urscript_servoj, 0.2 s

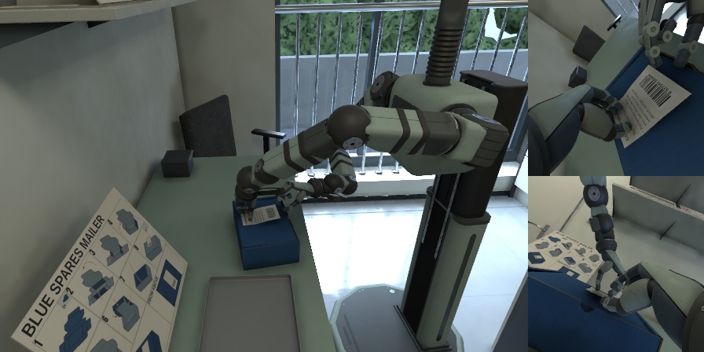R joints 28 32 87 113 -70 20 -142, 459 -20 102, 72 45 -53, 62 -9 78, 11, tips 13 23 104, 13 55 105, 5 37 62, -8 34 55. L joints 105 3 29 67 -9 -31 -74, 565 -10 87, 1 0 -100, -15 99 0, 26, tips 13 -20 104, 18 -58 104, 3 -60 104, -10 -61 102. Torso joints 734. Base. Camera 608 855 693, -9 -87 -48, -99 12 -2
servoj([0.4937, 0.5505, 1.5137, 1.9649, -1.2252, 0.3458, -2.4840]) # right
rq_move(222) # right
set_thumb([0.013, 0.023, 0.104]) # right
set_index([0.013, 0.055, 0.105]) # right
set_middle([0.005, 0.037, 0.062]) # right
set_ring([-0.008, 0.034, 0.055]) # right
servoj([1.8316, 0.0571, 0.5101, 1.1726, -0.1486, -0.5413, -1.2920]) # left
rq_move(174) # left
set_thumb([0.013, -0.020, 0.104]) # left
set_index([0.018, -0.058, 0.104]) # left
set_middle([0.003, -0.060, 0.104]) # left
set_ring([-0.010, -0.061, 0.102]) # left
set_torso([0.734])
set_base([0.000, 0.000, 0.0000])

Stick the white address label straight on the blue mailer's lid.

servoj([0.4972, 0.5499, 1.5161, 1.9615, -1.2211, 0.3506, -2.4795]) # right
rq_move(223) # right
set_thumb([0.013, 0.022, 0.104]) # right
set_middle([0.005, 0.036, 0.061]) # right
servoj([1.8034, 0.0543, 0.5048, 1.1571, -0.1497, -0.5396, -1.2986]) # left
rq_move(171) # left
set_thumb([0.013, -0.020, 0.105]) # left
set_index([0.018, -0.059, 0.105]) # left
set_middle([0.003, -0.060, 0.105]) # left
set_base([0.000, 0.000, 0.0002])
